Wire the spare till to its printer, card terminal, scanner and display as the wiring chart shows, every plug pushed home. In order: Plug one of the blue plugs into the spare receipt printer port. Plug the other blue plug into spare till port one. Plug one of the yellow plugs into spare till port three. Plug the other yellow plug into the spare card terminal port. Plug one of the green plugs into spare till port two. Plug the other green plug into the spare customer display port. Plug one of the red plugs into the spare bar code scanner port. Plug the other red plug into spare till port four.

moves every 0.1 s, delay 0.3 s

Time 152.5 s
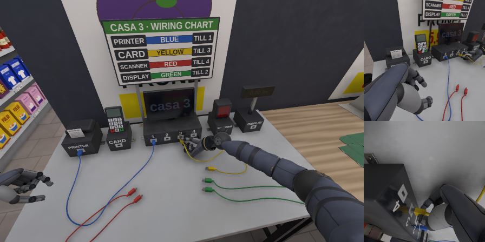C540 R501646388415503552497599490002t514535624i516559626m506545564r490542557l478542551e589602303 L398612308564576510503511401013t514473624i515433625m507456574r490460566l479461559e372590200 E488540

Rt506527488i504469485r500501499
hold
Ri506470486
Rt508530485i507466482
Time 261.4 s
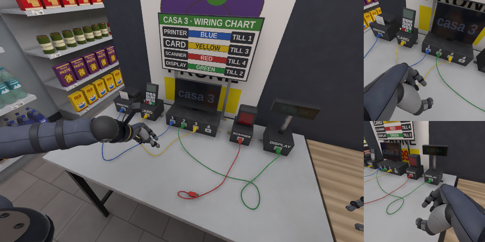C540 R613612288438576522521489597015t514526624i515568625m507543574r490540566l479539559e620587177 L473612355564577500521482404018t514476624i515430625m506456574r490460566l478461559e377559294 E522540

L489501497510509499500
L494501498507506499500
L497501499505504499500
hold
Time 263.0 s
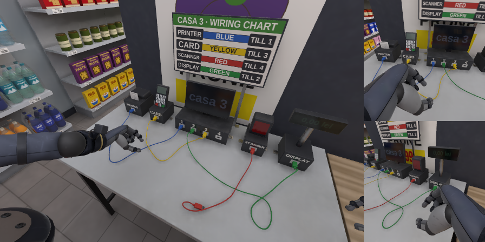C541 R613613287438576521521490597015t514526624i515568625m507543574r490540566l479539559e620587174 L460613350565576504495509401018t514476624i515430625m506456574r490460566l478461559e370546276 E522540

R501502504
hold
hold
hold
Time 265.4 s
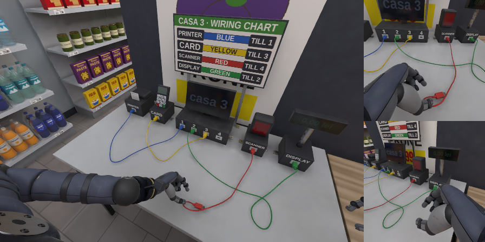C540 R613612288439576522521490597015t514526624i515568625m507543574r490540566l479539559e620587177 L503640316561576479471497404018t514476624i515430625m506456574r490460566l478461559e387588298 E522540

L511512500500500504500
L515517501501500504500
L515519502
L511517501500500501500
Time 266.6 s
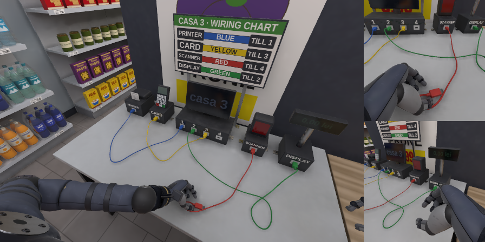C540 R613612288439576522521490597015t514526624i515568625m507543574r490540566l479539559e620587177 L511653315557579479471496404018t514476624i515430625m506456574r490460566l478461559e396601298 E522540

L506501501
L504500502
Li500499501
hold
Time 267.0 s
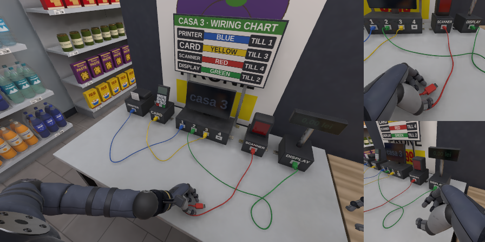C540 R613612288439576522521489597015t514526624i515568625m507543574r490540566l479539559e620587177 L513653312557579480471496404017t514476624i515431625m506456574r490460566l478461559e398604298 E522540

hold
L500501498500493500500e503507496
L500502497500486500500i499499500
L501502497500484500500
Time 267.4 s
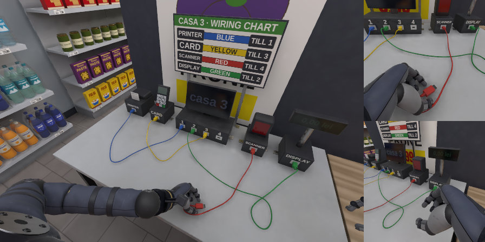C540 R613612288439576522521489597015t514526624i515568625m507543574r490540566l479539559e620587177 L514653313557579480471496404017t514476624i515431626m506456574r490460566l478461559e399604298 E522540

L500502498500484500500
L500503498500487500500
L500503498500490501500
hold
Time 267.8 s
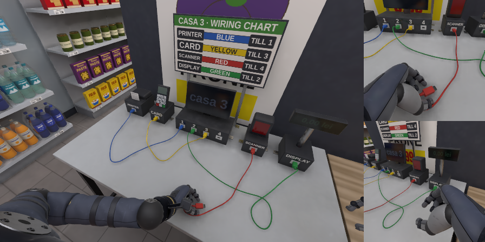C540 R613612288439576522521489597015t514526624i515568625m507543574r490540566l479539559e620587177 L514653312561579493493497400018t514476624i515430626m506456574r490460566l478461559e402611292 E522540

hold
Li499499499
hold
Lt500496500i499505500
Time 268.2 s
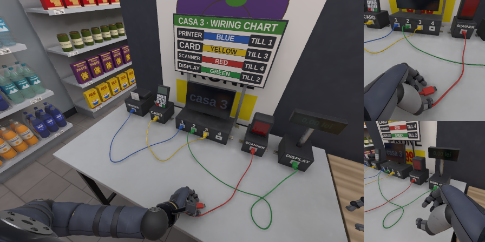C540 R613612288439576522521489597015t514526624i515568625m507543574r490540566l479539559e620587177 L514653312561579499502497400018t514476624i515430625m506456574r490460566l478461559e404615289 E522540

Li499503500
Lt501496500i500504500
Lt500496500i500506500
Lt500496500i500504500
L500502499i500505500
Lt500497500i500506500
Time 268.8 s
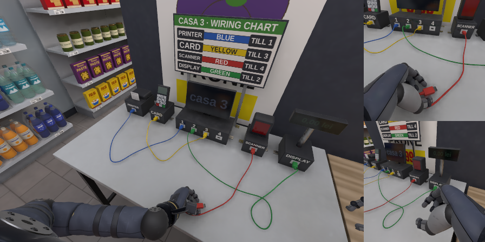C540 R613612288439576522521489597015t514526624i515568625m507543574r490540566l479539559e620587177 L514653312561579499502497400013t515472624i515432625m506456574r490460566l478461559e404615289 E522540

Lt500496500
Li500506500
Li500505498
Lt501492497i501512496m500500498r500500498l501499498
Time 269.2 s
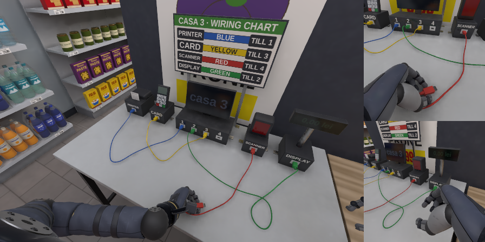C540 R613612288439576522521489597015t514526624i515568625m507543574r490540566l479539559e620587177 L514653312561580499502497400006t515468624i516437626m506456574r490460566l478461559e404615289 E522540

Lt502485494i503517493m500500497r500500497
Lt502483494i503517494l501499497
L500498499m500500497r500500497
L500493499m500500497r500500497l501500498
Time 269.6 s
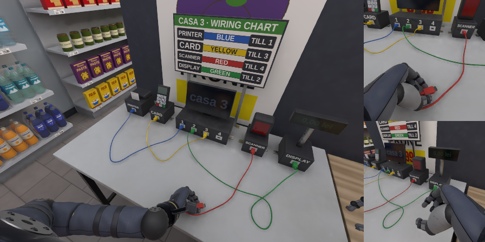C540 R613612288439576522521489597015t514526624i515568625m507543574r490540566l479539559e620587177 L514653312561580499502497400005t515467624i515440625m506456573r490460565l479461558e404615289 E522540

L500486500t501486495i502514495m500500497l500500498
L500481501t501491497i501509497m500500497r500500497l500500498e500496507
L500478501t501493498i501507498m500500497l500500498e501495509
L500478500m500500497r500499497l500499498e502496508
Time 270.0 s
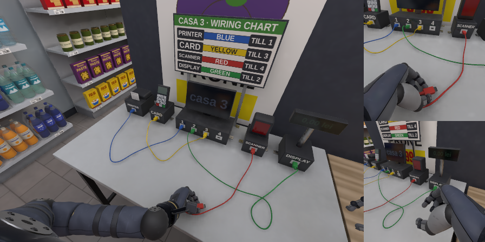C540 R613612288439576522521490597015t514526624i515568625m507543574r490540566l479539559e620587177 L514651312560580498502497400004t515467624i516440625m506456570r490460562l479460556e404614290 E522540

L500480500m500500497l500499498e502498506
L500485500m500500497r500499498e502499504
L500492500e502499503
L500497500
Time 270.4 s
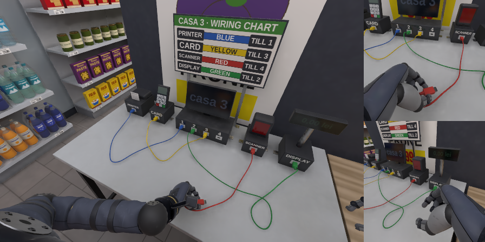C540 R613612288439576522521490597015t514526624i515568625m507543574r490540566l479539559e620587177 L514642312560580498502497400005t515467624i516440625m506456566r490459559l478459553e405613293 E522540

Lr500499499
hold
L501499501500499499500
L505490509499493499500
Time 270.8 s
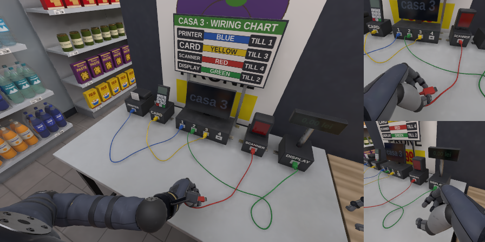C540 R613612288439576522521489597015t514526624i515568625m507543574r490540566l479539559e620587177 L514638312560580498502497400005t515467624i516440625m507456564r490458557l478459552e405613294 E522540

L510482518498487500500
L514482526497484500500
L517487532497482499500e542513512
L519492538498482499500e543510513
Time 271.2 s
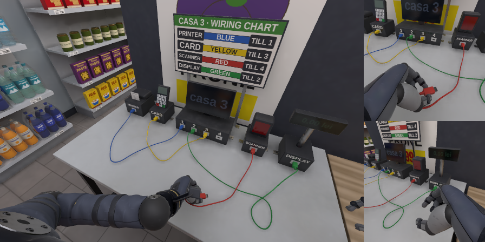C540 R613612288439576522521489597015t514526624i515568625m507543574r490540566l479539559e621587177 L516634316561579503512495401005t515467624i516440625m507456564r490458557l478459552e412616295 E522540

L520495541499482499500e544507512
L520498543499482500500t502491498i501508498e544504511
L520500544499482500500t502489497i501510497r500499499l500499499e543501511
L519503544500481500500t502488496i502512496e542498510
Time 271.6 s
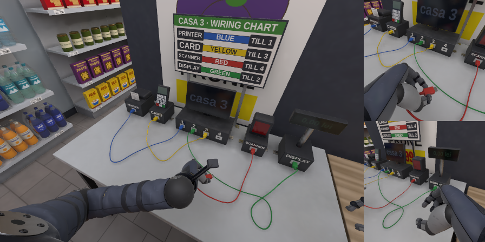C540 R613612288439576522521490597015t514526624i515568625m507543574r490540566l479539559e620587177 L524630333560579517538491408005t515467624i516440625m507456564r490458557l478459552e431621301 E522540

L518505543501481501500t501487496i502514495m500499499e541496509
L517506541501482501500t502485495i503516494e540494508
L515508538502482501500t502484495i503517494e539492507
L513509535503481501500e538491505
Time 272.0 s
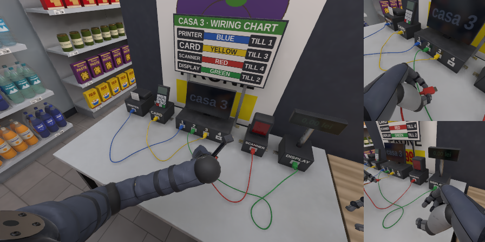C540 R613613288439576522521490597015t514526624i515568625m507543574r490540566l479539559e620587177 L533632353552579532562490422004t515466624i516440626m507455563r490457556l478458551e450620305 E522540

L512510531503482501500e538489503
L510512527503482502500e537488501
L508513522504482502500e536486501
L506513516504485502500e530486502
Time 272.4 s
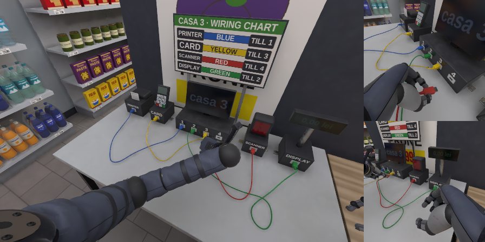C540 R613612288439576522521490597015t514526624i515568625m507543574r490540566l479539559e620587177 L539636369539579547582493443004t515466624i517440626m507455563r490457556l478458551e467616307 E522540

L505512512504488502500e523485504
L504511511503493501500e516485507
L504510512e509487507
L503506508e505492504
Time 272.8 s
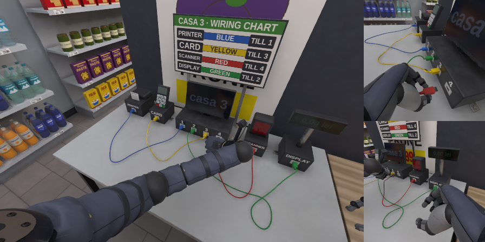C540 R613612288439576522521490597015t514526624i515568625m507543574r490540566l479539559e620587177 L541641377524577559593499463004t515466624i517440626m507455563r490457556l478458551e480609308 E522540

hold
Lt502486496i501514495
Lt502491498i500509497
Lt502493498i501507498
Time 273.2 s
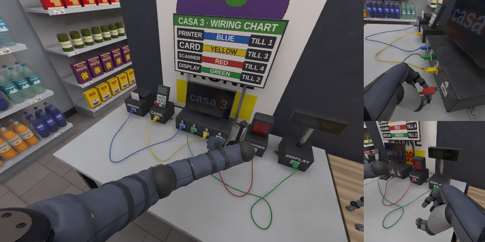C540 R613612288439576522521490597015t514526624i515568625m507543574r490540566l479539559e620587177 L543644381523576560594499465004t515466624i517440626m507455563r490457556l478458551e483606310 E522540

Li501507498
Lm500501501
L501502504501502500500
L503504508503504500500e497497505
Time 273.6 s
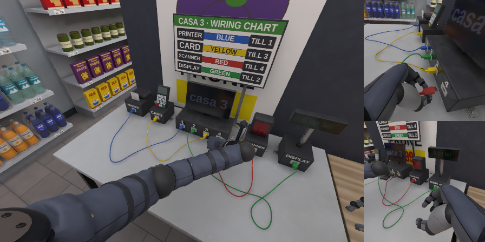C540 R613612288439576522521490597015t514526624i515568625m507543574r490540566l479539559e620587177 L543644381523576560594499465005t516467624i516439626m507455563r490457556l478458551e483606310 E522540

L503503508504504500500e497495506
L502502506503503500500e498496504
L501501503501502500500
hold
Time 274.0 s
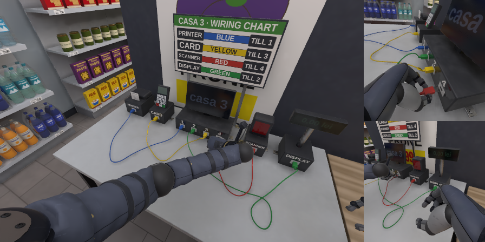C540 R613612288439576522521489597015t514526624i515568625m507543574r490540566l479539559e620587177 L544645383526574562592501461004t516467624i515439626m507456564r490457556l478458551e482605311 E522540

hold
hold
L501500500
L502501501e502496503
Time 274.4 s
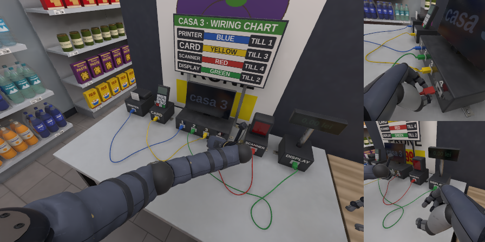C540 R613613288439576522521490597015t514526624i515568625m507543574r490540566l479539559e620587177 L544645384527574562591501459004t516467624i515439626m507456564r490457556l478458551e482604312 E522540

L503500502e502493505
L502499503t500492498r500500501e502494504
L501500503e502495503
L501500503e502495503
Li501509498e502496502
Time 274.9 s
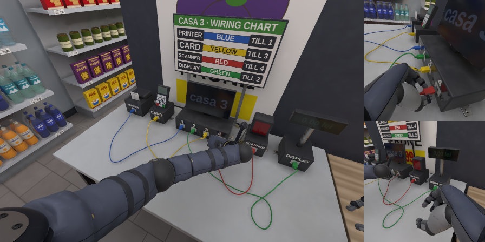C540 R613612288439576522521489597015t514526624i515568625m507543574r490540566l479539559e620587177 L545645385527573562591501459004t516467624i515439626m507456564r490457556l478458551e483602313 E522540

Lt502490497i502511497r499500499
Lt502488497i502513496m500499499
Lt502487496i502514495
L501500502t503482494i503519493
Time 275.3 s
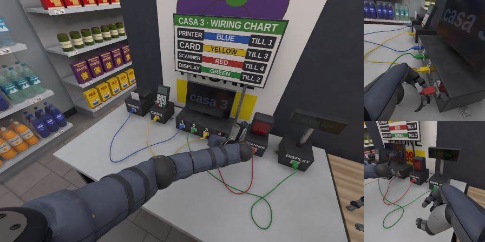C540 R613612288439576522521489597015t514526624i515568625m507543574r490540566l479539559e620587177 L545645386527574562591501459004t514467624i515439626m507456564r490457557l478458551e484601314 E522540

L503501504t504472488i505528487m500500501
L505501505t505469485i506532484
L506500507t506468485i507533483e508491502
L507499508t506470486m500500499e509489503
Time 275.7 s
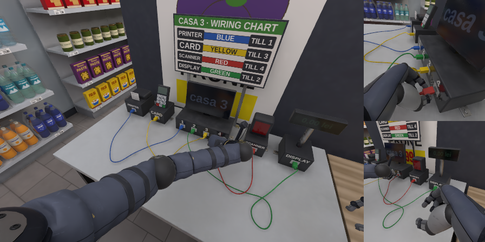C540 R613612288439576522521489597015t514526624i515568625m507543574r490540566l479539559e621587177 L546646386526574562591501459003t514466624i515440626m507455563r489457556l478458551e485600314 E522540

L507499507
hold
hold
L507499506t509470486i508536482
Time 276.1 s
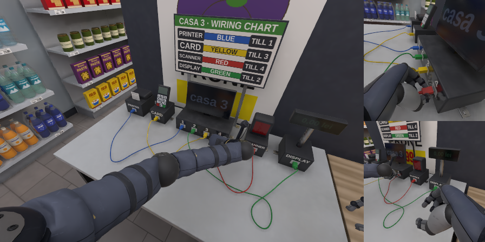C540 R613612288439576522521489597015t514526624i515568625m507543574r490540566l479539559e621587177 L547646388526574562592502460002t512463623i515438626m507455563r489457556l478458551e487598315 E522540

L509498507t508468484i508538480e508492501
L510498508t508468484e508489501
L510498508e508491500
Li508539479e505495500
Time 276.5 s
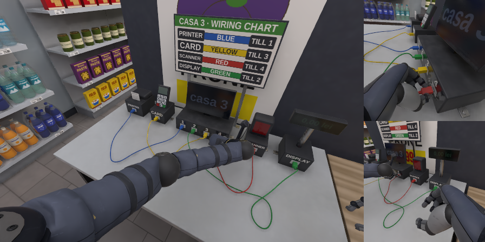C540 R614612288439576522521489597015t514526624i515568625m507543574r490540566l479539559e621587178 L547645388526574562592502460001t511463622i515438626m507455562r489457556l478458551e488597316 E522540

hold
hold
hold
L502500503
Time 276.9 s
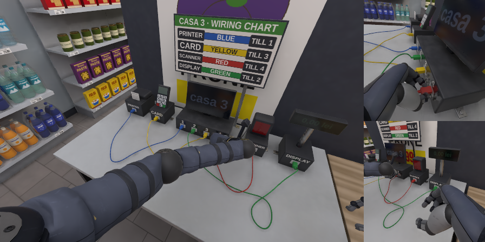C540 R614612288439576522521489597015t514526624i515568625m507543574r490540566l479539559e621587177 L548645389525574562592502461001t510461622i515436626m507455562r489457556l478458551e489595316 E522540

L498500501
L498500500e491498506
L498500499e495495505
hold
Lt506471486i507536482
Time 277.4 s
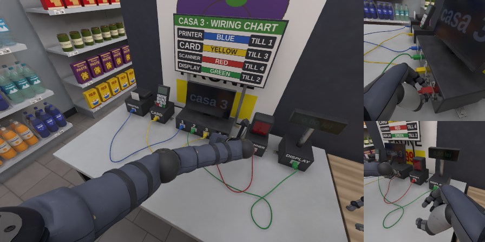C540 R613612288439576522521489597015t514526624i515568625m507543574r490540566l479539559e620587177 L547645388526574562591501460001t511462622i515437626m507455562r489457556l478458551e486595317 E522540

Lt505478491i505528488r500499499l500500499
Lt504486495i503520493m500500499
hold
Ll501500500
Lt503484495m500500501
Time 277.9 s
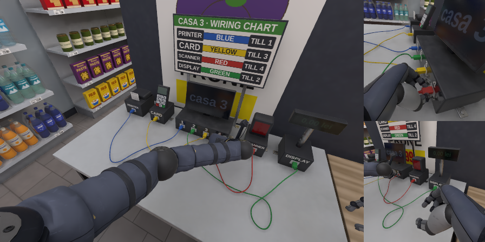C540 R613613288439576522521490597015t514526624i515568625m507543574r490540566l479539559e620587177 L546645388527574562591501459002t512464623i515438626m507455562r490456555l478458550e485595317 E522540

L499500499
hold
hold
Lt502486495i502515495
Lt501495499i501505499
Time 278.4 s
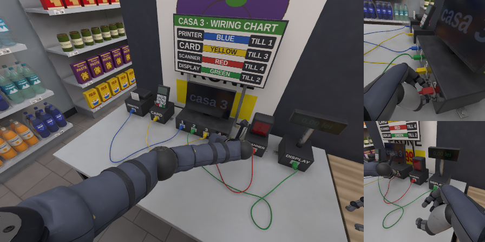C540 R613613288439576522521490597015t514526624i515568625m507543574r490540566l479539559e620587177 L546645388527574562591501459003t512465624i516439626m507455562r490456555l478458550e485595317 E522540

Lt500501500i500499500
Lt500502500i500498500
Lt500503500i499497500
Lt500504500i500496500
Lt502509500i500493499m500502503r500502504l501502502
Li500495499m500501503r501504505l500501504
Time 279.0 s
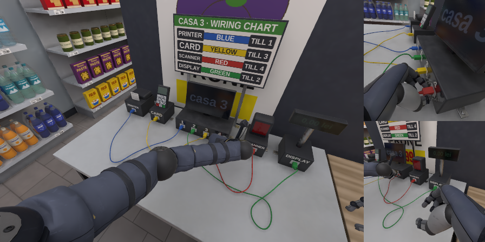C540 R613613288439576522521489597015t514526624i515568625m507543574r490540566l479539559e620587177 L546645387527574562591501459006t512467624i516436626m507455563r490456555l478458550e485595318 E522540

Lt502505500m500501509r500501504l501502507
Lm499500508r500500502
L500499500t501501501i500501500r500500502l500500503
L499495499r500500502l500500502
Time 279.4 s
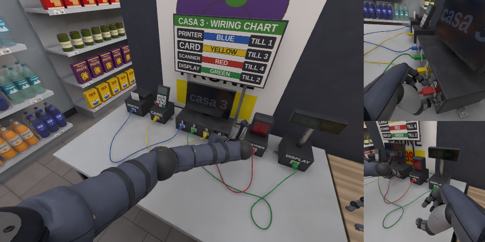C540 R613613288439576522521490597015t514526624i515568625m507543574r490540566l479539559e620587177 L546645387527574562591501459017t514475624i515430625m507456567r490459560l478460554e485595318 E522540

L497490498m500500502r500500502
L496484497r500500502l501501502
L495480495500501500500r500500502
L495475493500503500500r500500502
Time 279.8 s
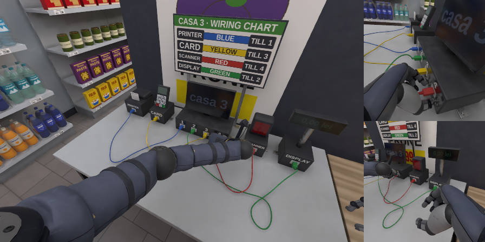C540 R613613288439576522521490597015t514526624i515568625m507543574r490540566l479539559e620587177 L546643387527573562591501459018t514476625i515430625m506457573r490459562l478460558e483595319 E522540

L494471491500505500500r500500502
L492465488500508500500e473491516
L491462485500510500500r500501501e470488516
L491465484500511500500e472489513
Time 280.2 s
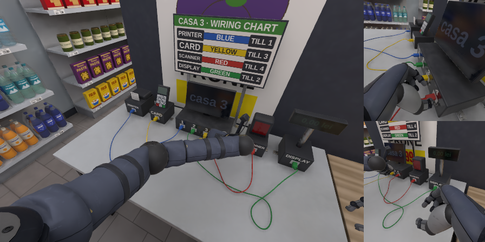C540 R613613288438576522521490597015t514526624i515568625m507543574r490540566l479539559e620587177 L543632384530574561589501455018t515476625i515430625m506457574r490459565l479461559e475593323 E522540

L492471486500510500500
L493479489500508500500
L495485493500505500500
L498493496500503500500
